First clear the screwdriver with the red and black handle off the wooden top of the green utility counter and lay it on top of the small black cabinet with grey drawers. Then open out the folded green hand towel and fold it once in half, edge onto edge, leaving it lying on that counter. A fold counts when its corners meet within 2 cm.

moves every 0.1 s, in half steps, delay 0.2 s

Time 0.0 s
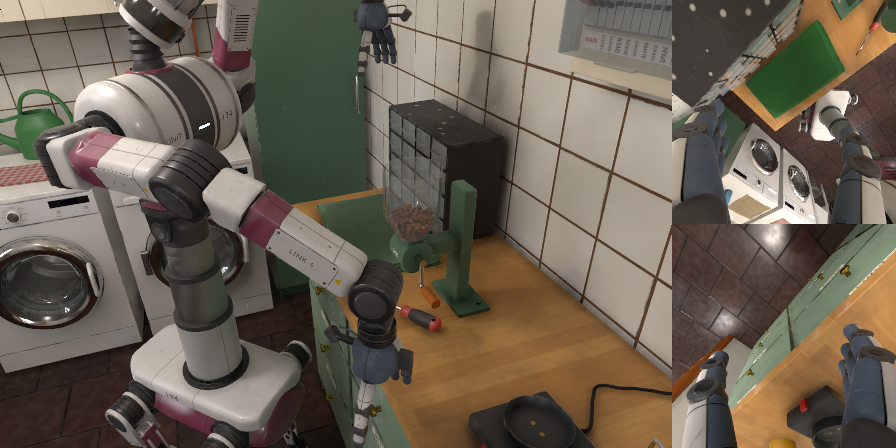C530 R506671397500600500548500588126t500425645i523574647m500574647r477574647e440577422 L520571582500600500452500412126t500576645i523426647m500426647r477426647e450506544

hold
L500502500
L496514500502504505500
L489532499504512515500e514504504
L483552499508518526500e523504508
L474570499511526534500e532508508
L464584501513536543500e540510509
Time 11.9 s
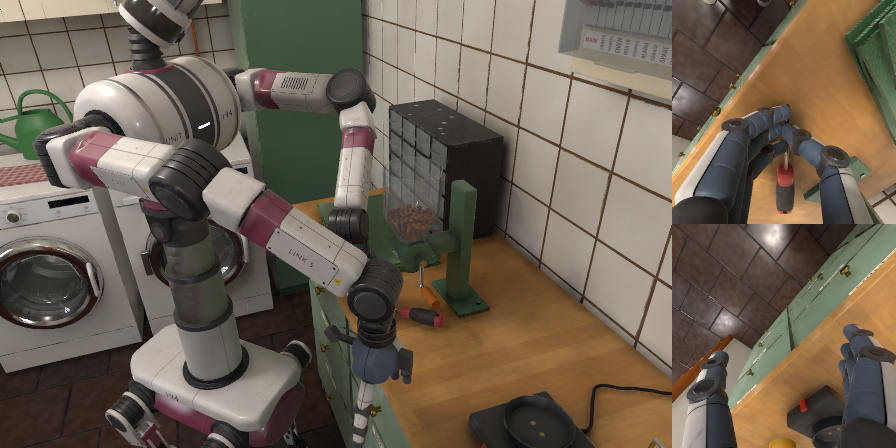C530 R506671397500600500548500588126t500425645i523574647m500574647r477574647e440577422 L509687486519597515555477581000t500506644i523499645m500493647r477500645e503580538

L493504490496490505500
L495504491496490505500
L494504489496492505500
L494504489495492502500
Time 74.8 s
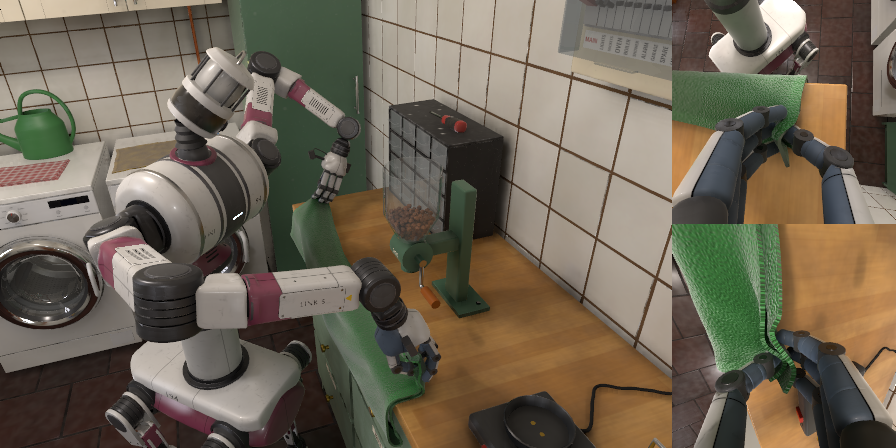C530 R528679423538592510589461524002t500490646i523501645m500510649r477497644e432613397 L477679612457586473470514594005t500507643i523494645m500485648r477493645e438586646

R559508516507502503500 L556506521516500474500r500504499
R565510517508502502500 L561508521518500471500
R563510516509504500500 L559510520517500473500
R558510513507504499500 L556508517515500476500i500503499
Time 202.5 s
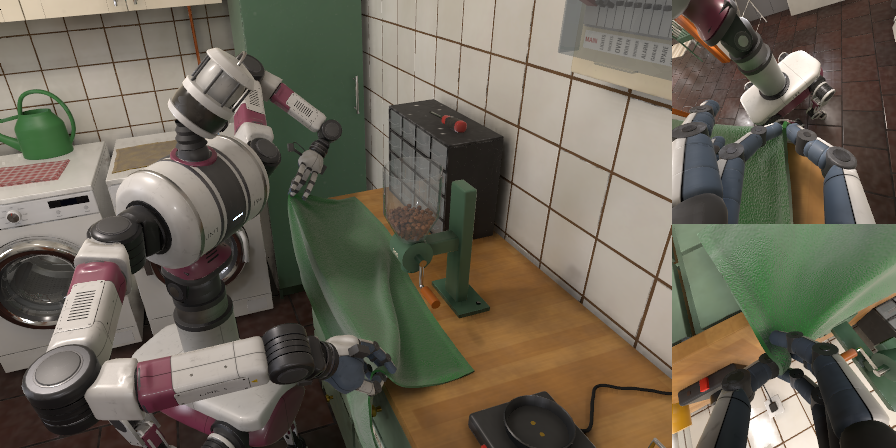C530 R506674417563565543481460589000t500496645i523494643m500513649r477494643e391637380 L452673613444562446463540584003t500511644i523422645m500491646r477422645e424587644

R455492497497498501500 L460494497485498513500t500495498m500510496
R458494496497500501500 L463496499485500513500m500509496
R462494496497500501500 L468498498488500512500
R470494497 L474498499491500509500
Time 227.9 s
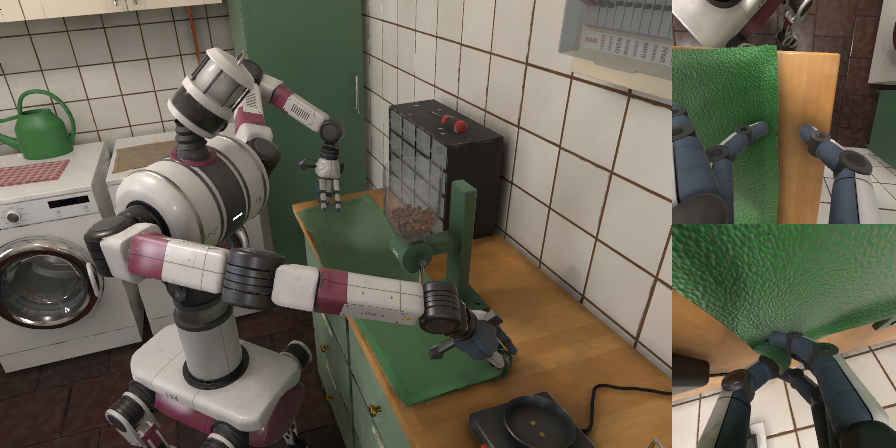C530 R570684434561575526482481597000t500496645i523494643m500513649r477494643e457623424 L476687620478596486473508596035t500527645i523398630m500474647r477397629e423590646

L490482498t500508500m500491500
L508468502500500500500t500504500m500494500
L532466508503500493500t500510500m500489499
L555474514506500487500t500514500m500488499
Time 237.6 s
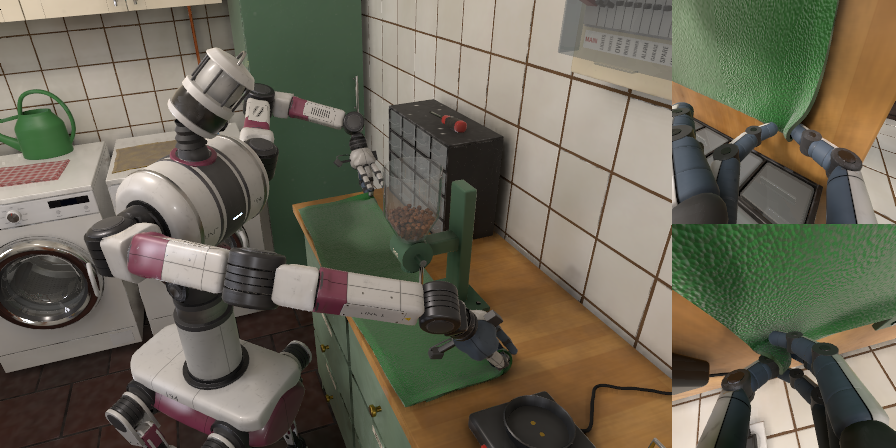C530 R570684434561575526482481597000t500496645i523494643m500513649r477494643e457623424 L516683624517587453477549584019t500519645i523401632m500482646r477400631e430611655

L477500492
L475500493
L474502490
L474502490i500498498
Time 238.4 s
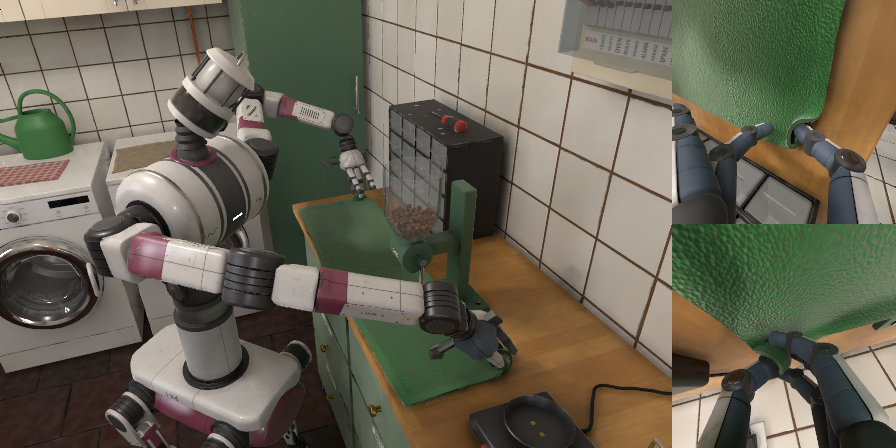C530 R570684434561575526482481597000t500496645i523494643m500513649r477494643e457623424 L507683621517587453476549584023t500521645i523399631m500480647r477398629e421608653

hold
hold
hold
L498500499502514495500
L496500500505528489500
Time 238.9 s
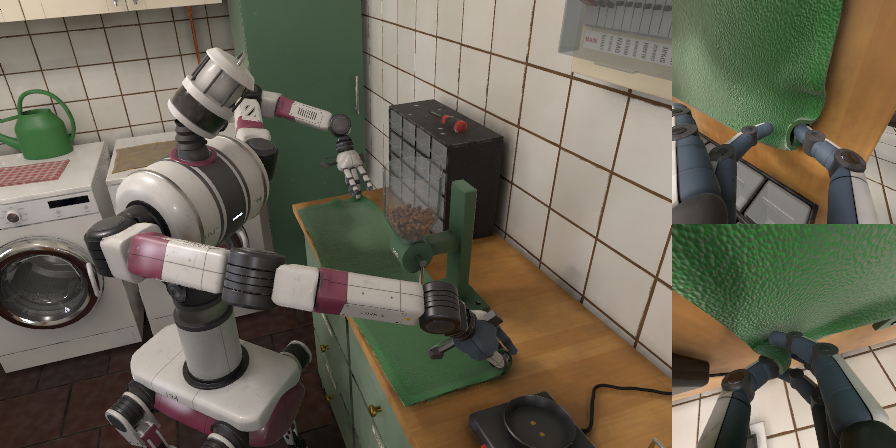C530 R570684434561575526482481597000t500496645i523494643m500513649r477494643e457623424 L505683620516587453476549584023t500521645i523399631m500480647r477398629e420608653

L494500499504534486500t500501500
L494500499504536486500t500499500i500498498m500502500
L494502499506536487500t500500501m500501500
L496502500507534485500t500499500
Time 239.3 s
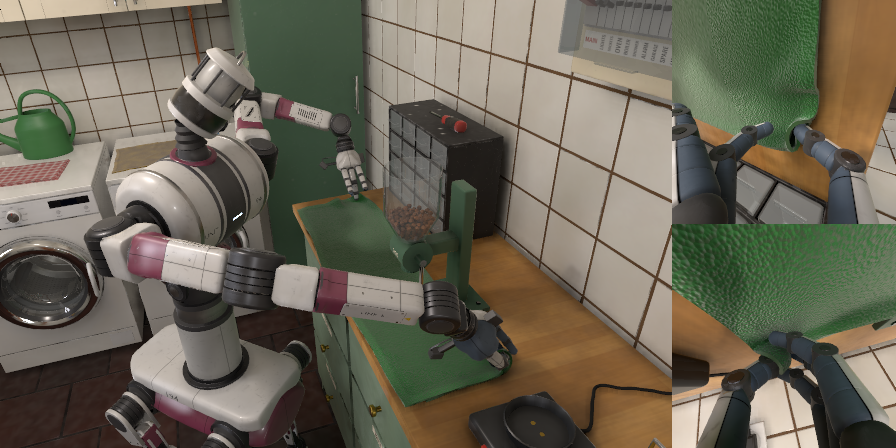C530 R570684434561575526482481597000t500496645i523494643m500513649r477494643e457623424 L504683620514587453497548588023t500521645i523399631m500480647r477398629e420612653

L496502500507534485500t500496499i500499499m500506498r500501502
L495504502506534487500t500497500i500498498m500503500r500500501
L496504505506536487500t500496499i500498498m500505499r500501501
L498504505503532488500t500498500m500501501r500500499
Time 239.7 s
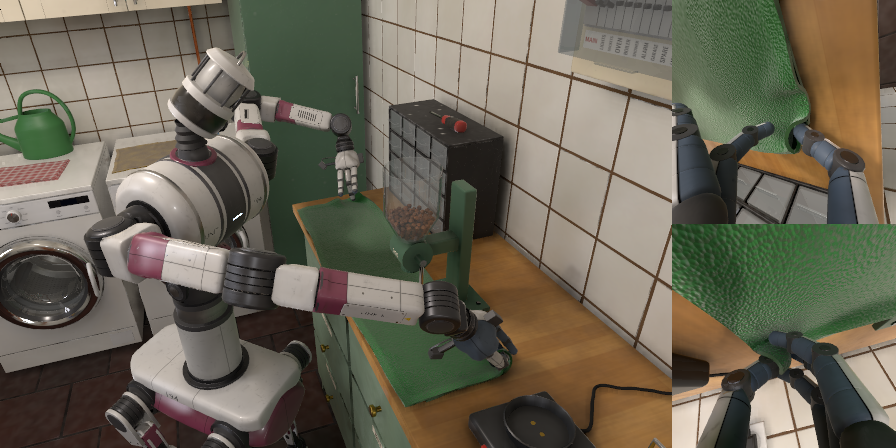C530 R570684434561575526482481597000t500496645i523494643m500513649r477494643e457623424 L503684621511588453525543587018t500519645i523400632m500484646r477398629e419615654

L500504504503520493500m500502500
L502502505t500495498i500499499m500508497r500500499
L504502506t500496500i500497497m500504500r500496497
Lt500497501m500503501
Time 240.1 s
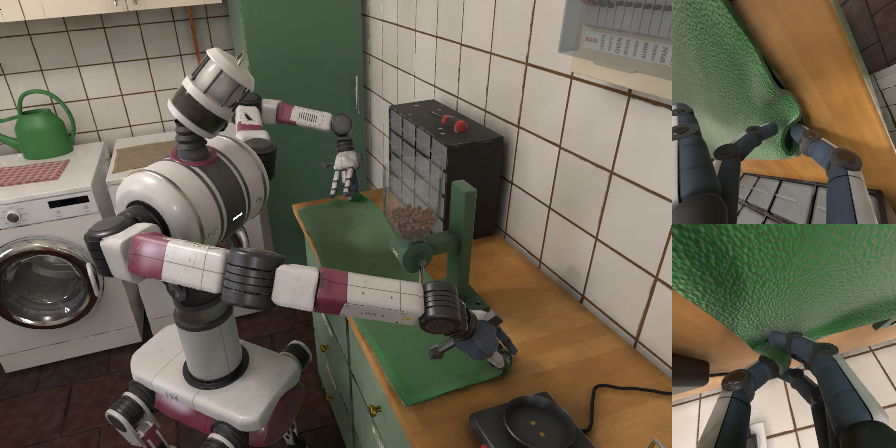C530 R570684434561575526482481597000t500496645i523494643m500513649r477494643e457623424 L502684622509588454543538582013t500517644i523401632m500486646r477401632e420616654

L504502502t500498501m500501502
L502502501t500497501m500503501
Lt500496500m500505500
Lt500495500m500505500
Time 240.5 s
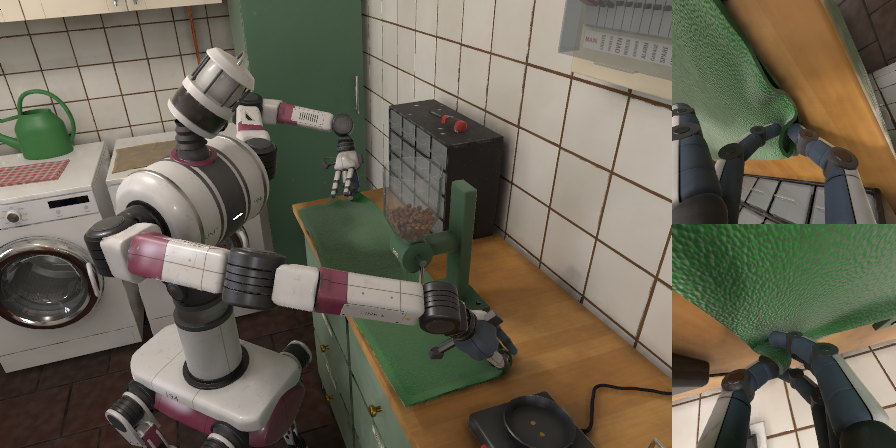C530 R570684434561575526482481597000t500496645i523493643m500513649r477494643e457623424 L503685622509588454543538582005t500513645i523401632m500490647r477399631e420617654

L502500501t500495500m500506500
Lt500494499m500507499
L504500502501494503500t500497499m500504499
L505500502503488503500t500491496i500497498m500512494r500499499
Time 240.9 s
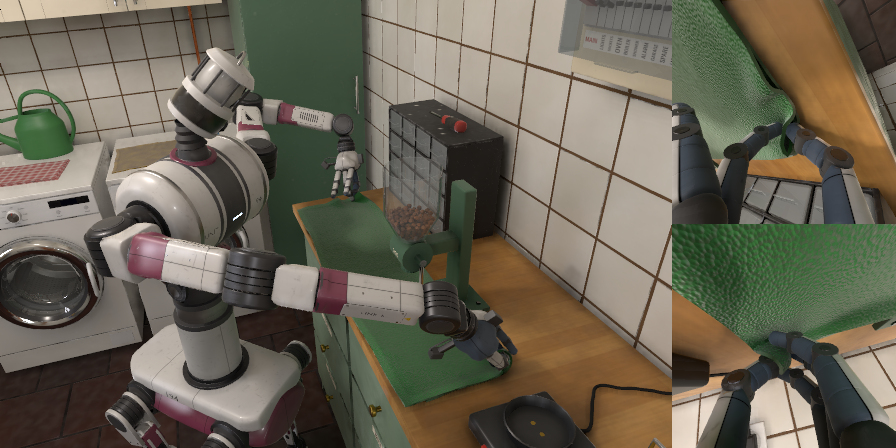C530 R570684434561575526482481597000t500496645i523494643m500513649r477494643e457623424 L503685623509588454543538582001t500511646i523401632m500493648r477399631e421617654

L508500502505484504500t500486494i500501500m500520490r500503502
L510500502505482504500t500483492i500504503m500525487r500506505
L510500502504482506500i500506505m500524487r500507506
L510500502504480506500i500506505r500505504
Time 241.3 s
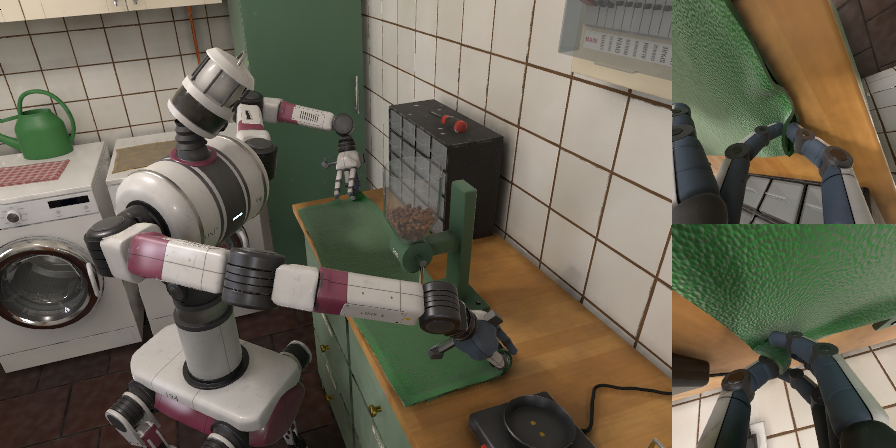C530 R570684434561575526482481597000t500496645i523494643m500513649r477494643e457623424 L505685623511590457533537587000t500511646i523402633m500493648r477404635e421614654

L512500503506480505500i500507505r500504503
L512500503506480505500i500506504
L512500503504482506500i500505504r500503502
L509500504504482506500i500506503
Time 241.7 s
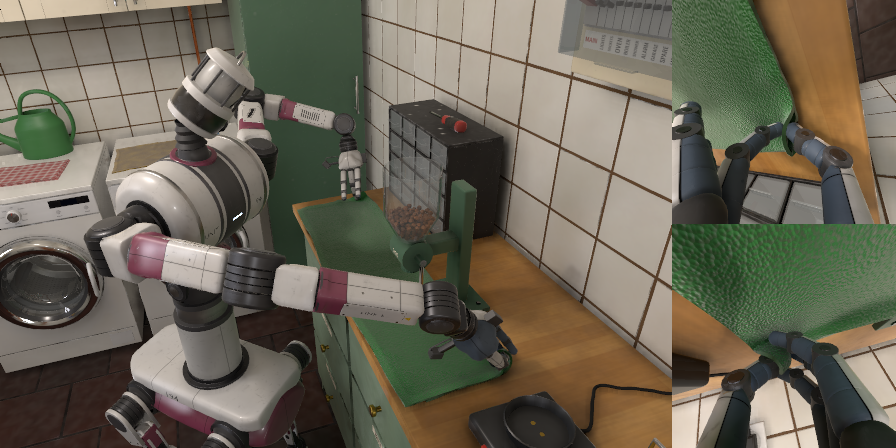C530 R570684434561575526482481597000t500496645i523494643m500513649r477494643e457623424 L507685624513592463519535592000t500511646i523410639m500494648r477409639e423611654

L510500502506480505500i500505503
L510500502506480505500
L512500503504480506500i500504502r500501500
L511500505504482506500
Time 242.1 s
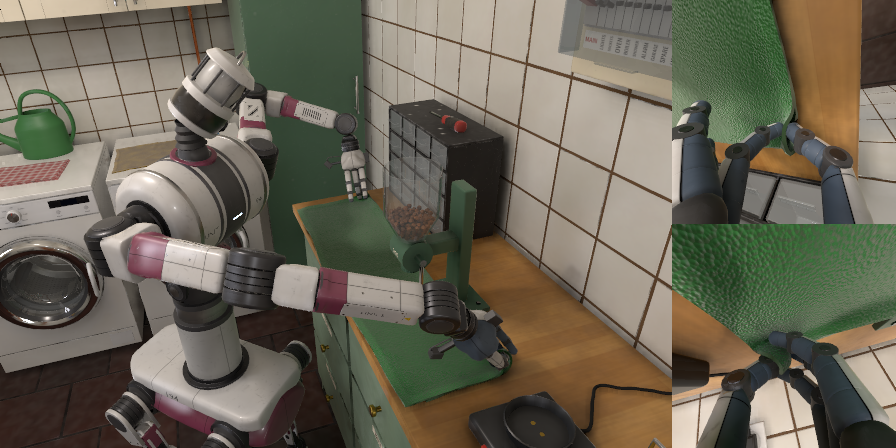C530 R570684434561575526482481597000t500496645i523494643m500513649r477494643e457623424 L509685625514594467506532594000t500511646i523415642m500494648r477411640e425609654

L512498503505482504500r500502501
L510498502506480505500i500503501r500505503
L510500502506480507500r500506503
L512500503504482506500i500503501r500504502
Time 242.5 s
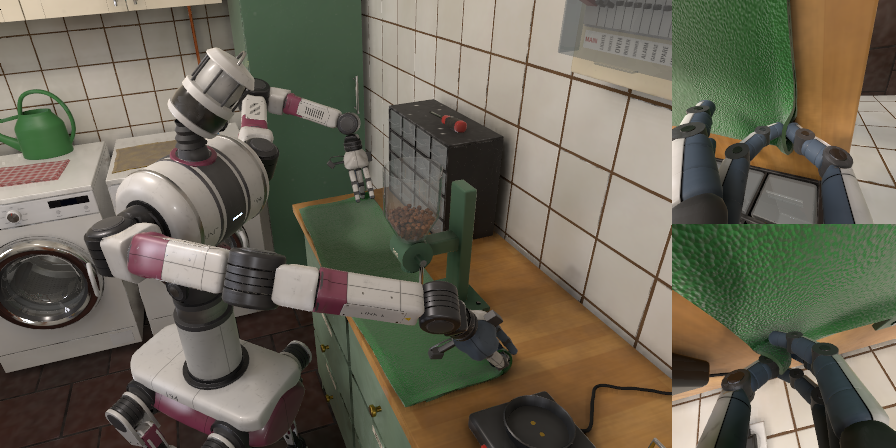C530 R570684434561575526482481597000t500496645i523494643m500513649r477494643e457623424 L511684626514595473489528595000t500510646i523419644m500494648r477414641e428605653

L512500503505482504500i500502501r500503501
L512500503506480505500r500503501
L510500502506480507500
L512500503504480506500r500503501
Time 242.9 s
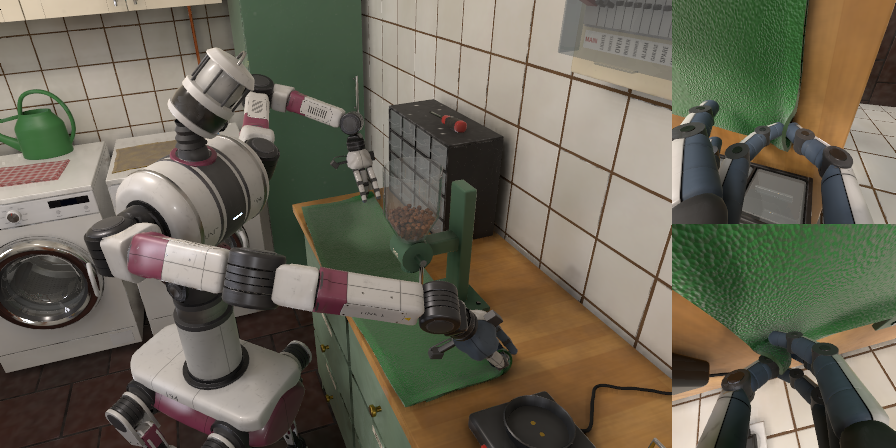C530 R570684434561575526482481597000t500496645i523494643m500513649r477494643e457623424 L513684626513597478477525594000t500510646i523422645m500494647r477419644e431604653

L512500503505482504500
L510500502506482505500
L510500502505484504500
L507500503503486503500
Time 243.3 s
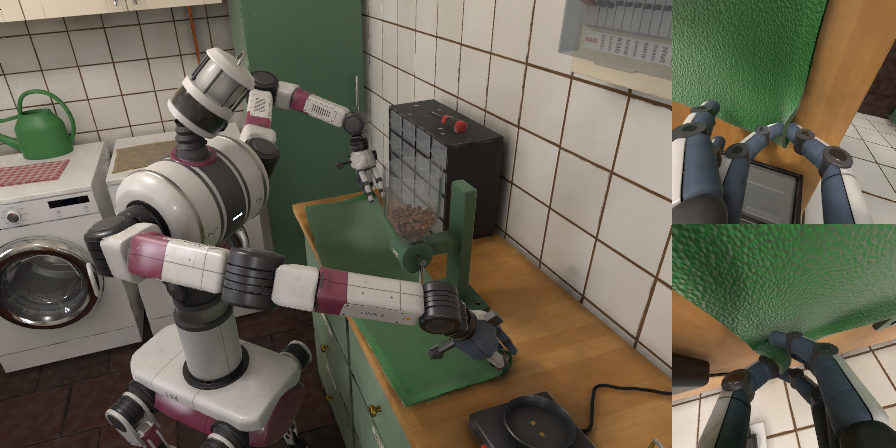C530 R570684434561575526482481597000t500496645i523494643m500513649r477494643e457623424 L515684627512598483463520590000t500510646i523422645m500494647r477422645e435601652

hold
L502500501502498501500
hold
hold
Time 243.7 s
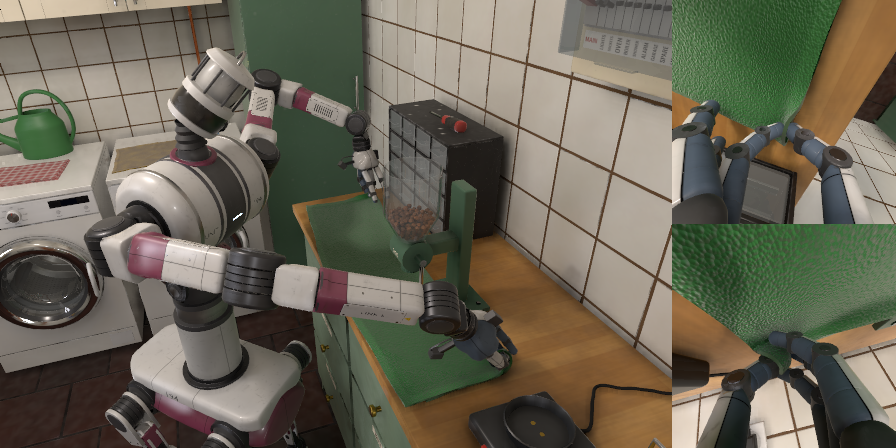C530 R570684434561575526482481597000t500496645i523494643m500513649r477494643e457623424 L516684628511598486455517588000t500510646i523422645m500494647r477422645e437600652

L498502504502504501500
L497502507504508500500t500488494i500494497m500517491r500494497
L496502509506512501500t500500498i500486492m500501497r500486492
L496500509506512501500t500500499i500482490m500498499r500481489
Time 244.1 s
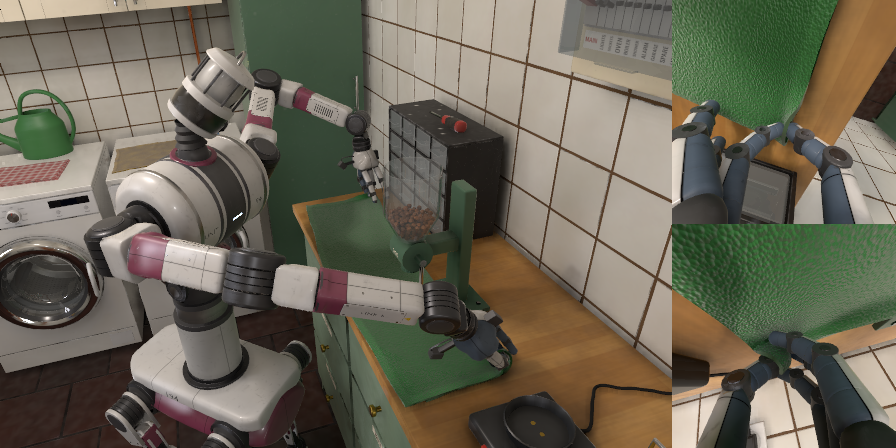C530 R570684434561575526482481597000t500496645i523494643m500513649r477494643e457623424 L516684628511599487457516589000t500510646i523422645m500494647r477422645e437600652

L498500510506510501500t500510499i500484489m500488499r500485490
L499500513506510501500t500505500i500487490m500494500r500489492
L499500513506512501500t500512500m500487499r500492494
L499498511506512501500t500504500m500496500
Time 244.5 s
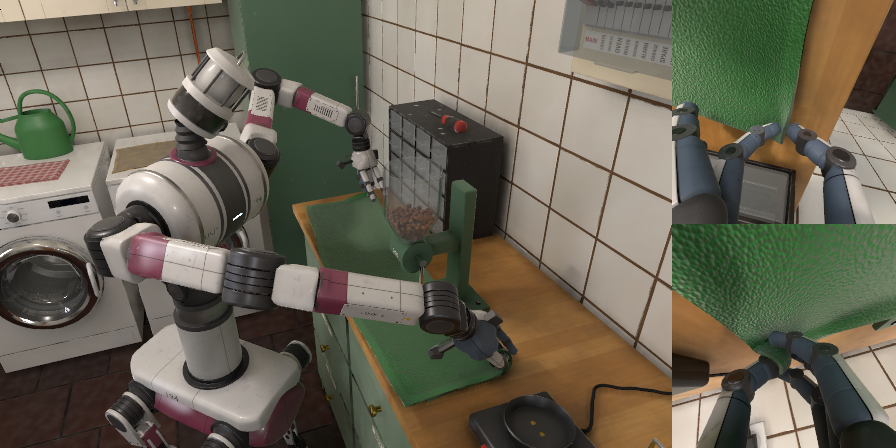C530 R570684434561575526482481597000t500496645i523494643m500513649r477494643e457623424 L515685631509599491465512593012t500515645i523402633m500485647r477403633e437599652

L500498509506510501500t500509500m500492500
L500500509506510501500t500504500m500497500
L498500510t500506500m500495500
L496498509t500504500
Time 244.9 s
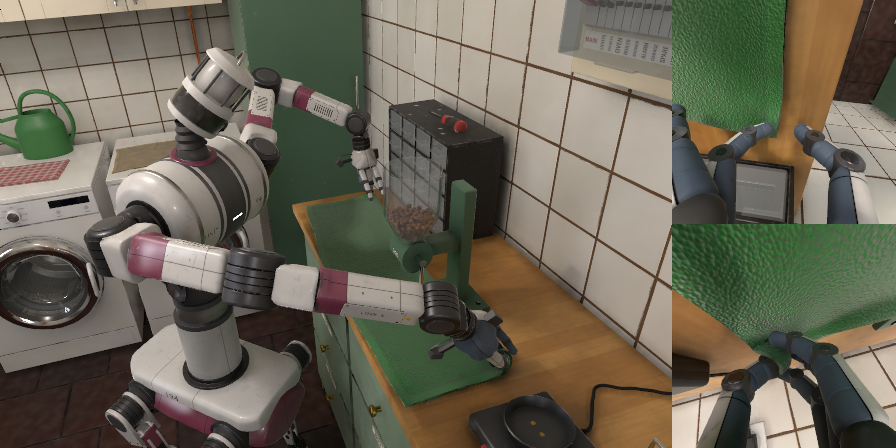C530 R570684434561575526482481597000t500496645i523494643m500513649r477494643e457623424 L515684633508600495473507596027t500523645i523398629m500478647r477397629e437599652

L493488506
L488476501
L475472493498500504500
L457478483496502509500
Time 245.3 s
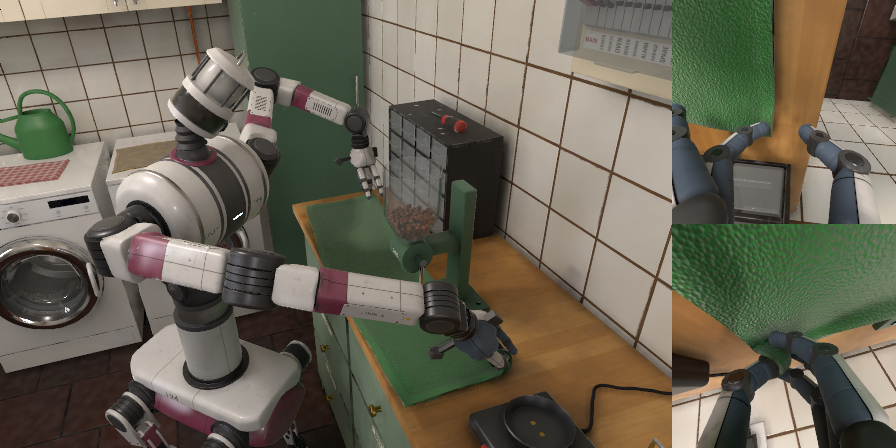C530 R570684434561575526482481597000t500496645i523493642m500513649r477494643e457623424 L513682634508600495473507596034t500527645i523398629m500475647r477397629e435598651

L444490474493502515500
L434500467494502517500
L432506467493502519500
L434508467493500519500
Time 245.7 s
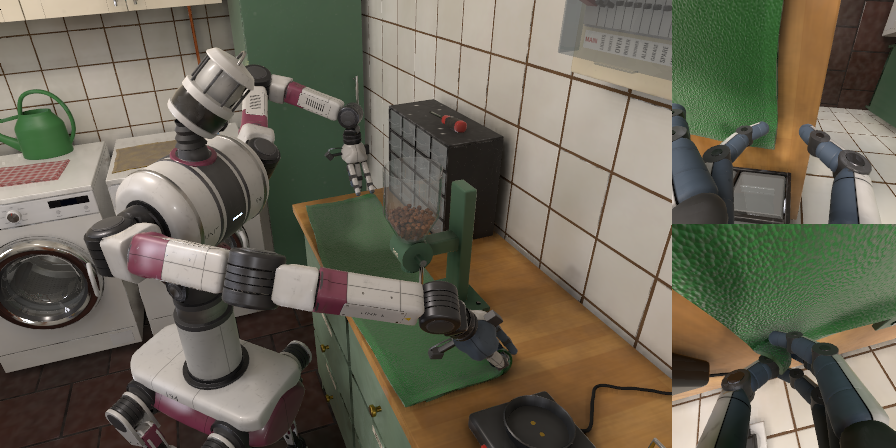C530 R570684434561575526482481597000t500496645i523494643m500513649r477494643e457623424 L504679630501600492474508596034t500527645i523398629m500475647r477397629e430596650

L448514474493500515500
L462518483496500509500
L476522489
L484524493
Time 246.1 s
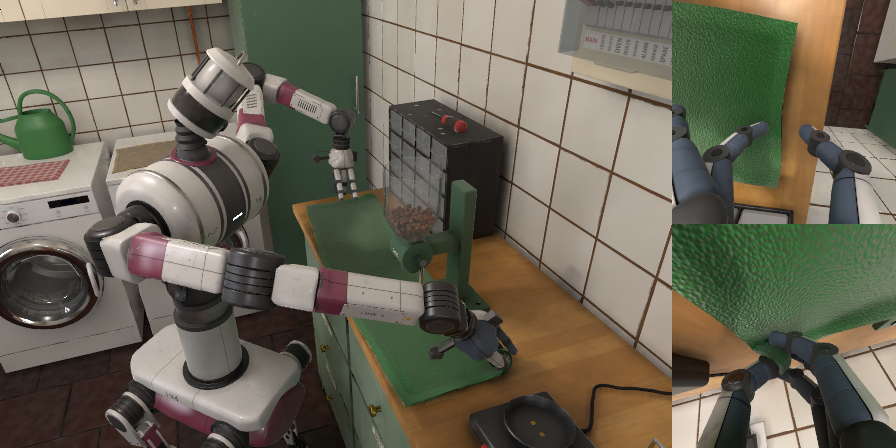C530 R570684434561575526482481597000t500496645i523494643m500513649r477494643e457623424 L490682624490599488473509596034t500527645i523398629m500475647r477397629e425594648

L489522495
L488518497499500502500
L485510495498500504500
L481504493499502506500
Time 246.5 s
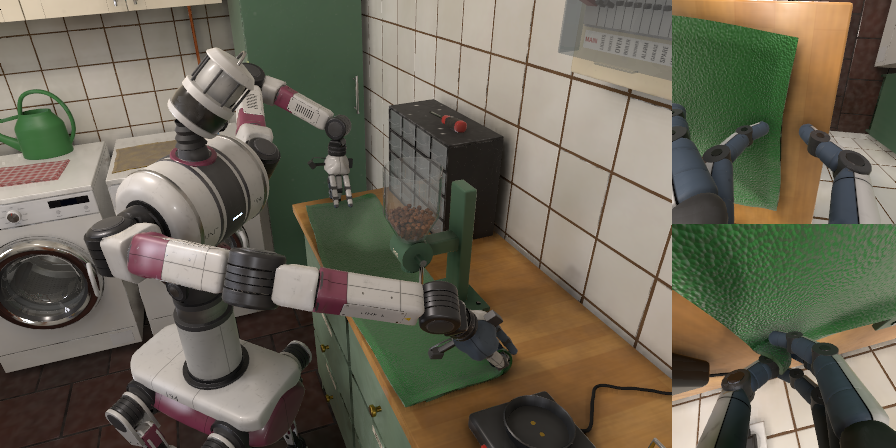C530 R570684434561575526482481597000t500496645i523493643m500513649r477494643e457623424 L487686623489599488473509596034t500527645i523398629m500475646r477397629e425594648

L475500493498502508500
L470500493498500510500m500499500
L468500492498500510500
L471502491498502508500
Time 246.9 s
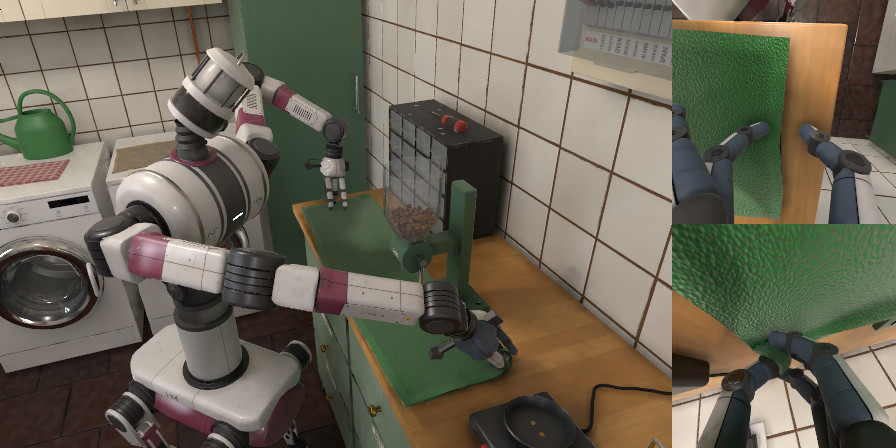C530 R570684434561575526482481597000t500496645i523493642m500513649r477494643e457623424 L482686621483598486473509596034t500527645i523398629m500475646r477397629e423593648

L473502492498502508500
L477498494497500507500
L488482497
L504468500
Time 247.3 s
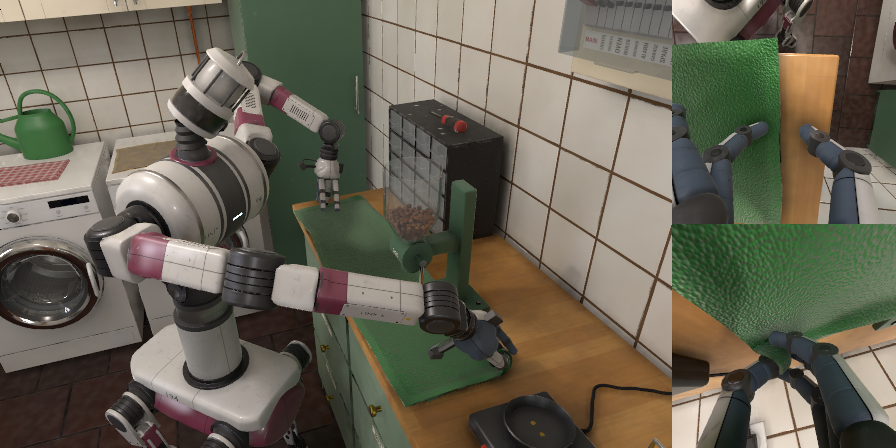C530 R570684434561575526482481597000t500496645i523494643m500513649r477494643e457623424 L476686620478596485474509596035t500527645i523398629m500474646r477397629e421592647

L528464506502500495500
L548470515505500489500
L566480524507498484500
L576488526507498481500
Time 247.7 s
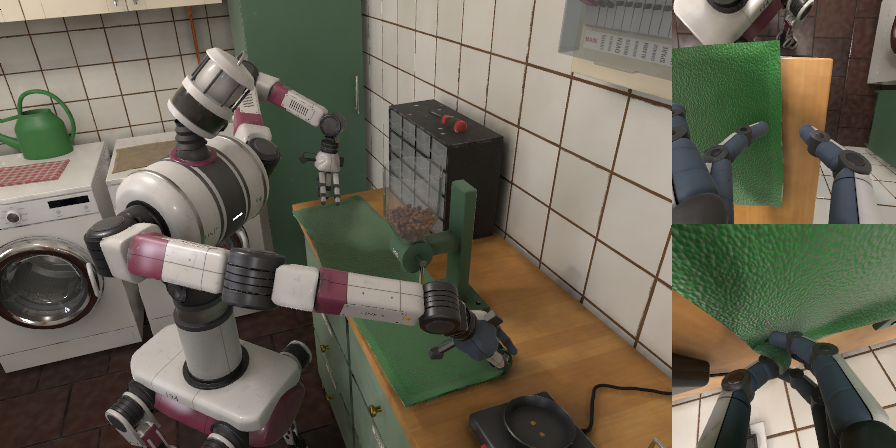C530 R570684434561575526482481597000t500496645i523494643m500513649r477494643e457623424 L481680621481597486474508596035t500527645i523398629m500474646r477397629e421591646

L581490526507498479500
L577492524507498479500
L562494519506498483500
L544496514504500486500
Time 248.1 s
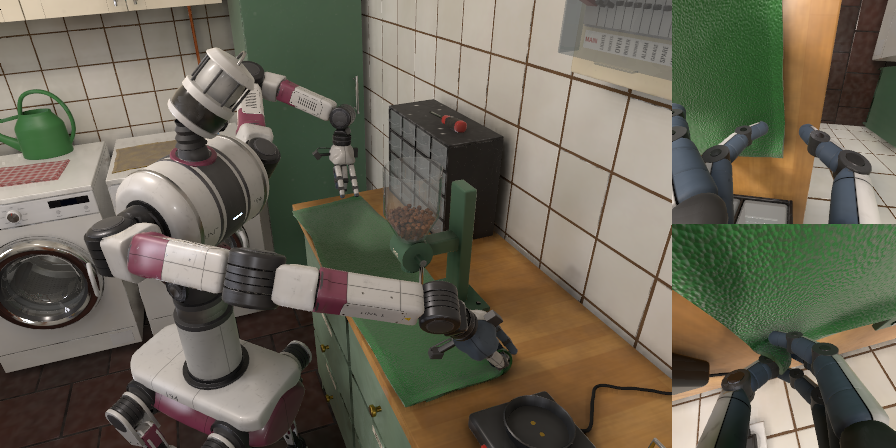C530 R570684434561575526482481597000t500496645i523493642m500513649r477494643e457623424 L497677627495599491473507596035t500527645i523398629m500474646r477397629e427593648

L523498508503500493500
hold
hold
hold
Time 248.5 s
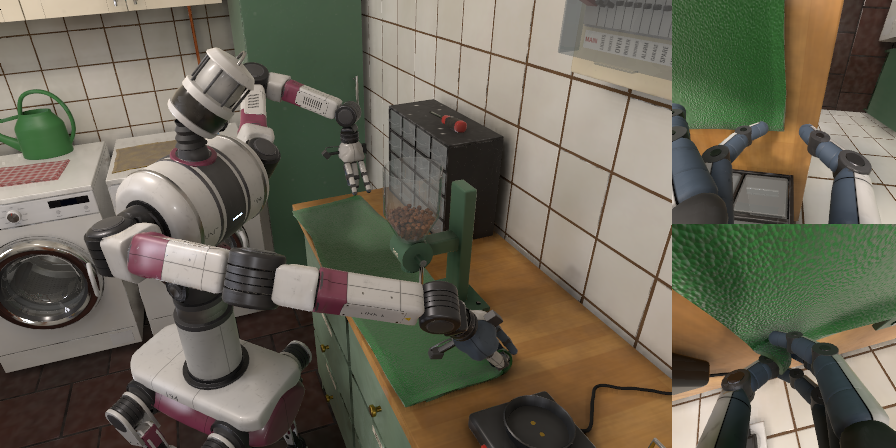C530 R570684434561575526482481597000t500496645i523494643m500513649r477494643e457623424 L503677629501600493473507596035t500527645i523398629m500474646r477397629e429594649

L495502502495506498500
L490502507488510497500
L483502512485516495500
L478502514480522495500
L475502517478524494500
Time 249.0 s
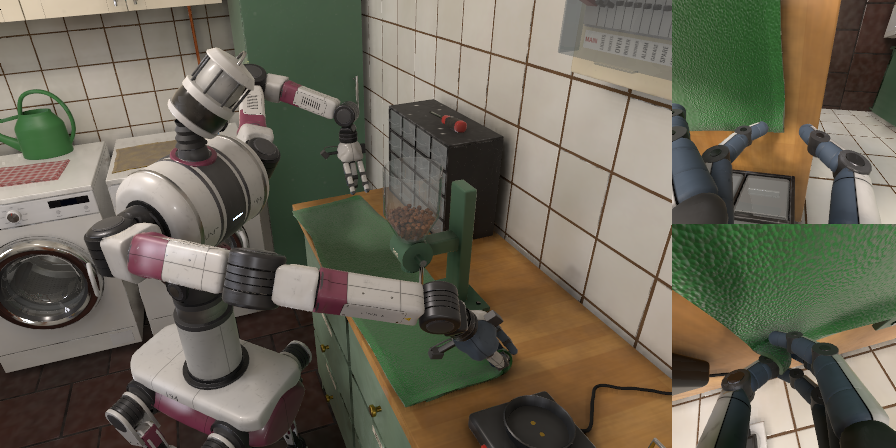C530 R570684434561575526482481597000t500496645i523494643m500513649r477494643e457623424 L501677630502599488478513597035t500527645i523398629m500474646r477397629e424597650

L475504517477524496500
L475504517476524495500
L475504517476526495500
L475504517477526494500
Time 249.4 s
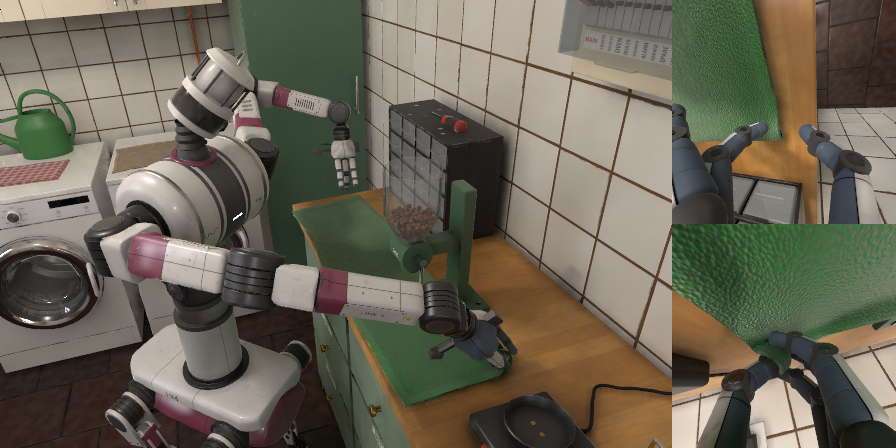C530 R570684434561575526482481597000t500496645i523494643m500513649r477494643e457623424 L496677633503596471496529596035t500527645i523398629m500474646r477397629e417604650

L475506517478524494500
L475504517477524496500
L476504518477524496500
L476506518477524494500
